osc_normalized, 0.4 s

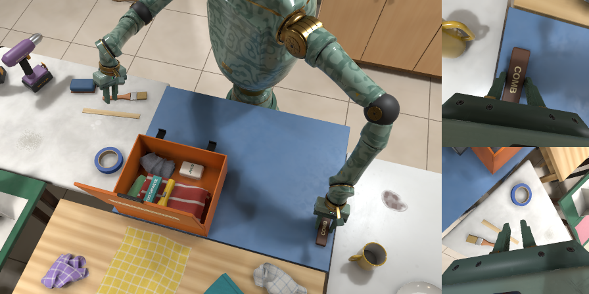R 558 -175 210, 33 11 -94, 93 11 34, 22. L 254 648 16, 32 20 -93, 54 -84 0, 40. Base. Camera 774 737 1368, -29 -37 -88, -76 65 -2

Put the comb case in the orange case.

[0.000, 0.000, 0.000, 0.000, 0.000, 0.000, 0.60, -0.006, 0.000, 0.004, 0.002, -0.010, -0.002, 0.38, 0.000, 0.000, 0.000]
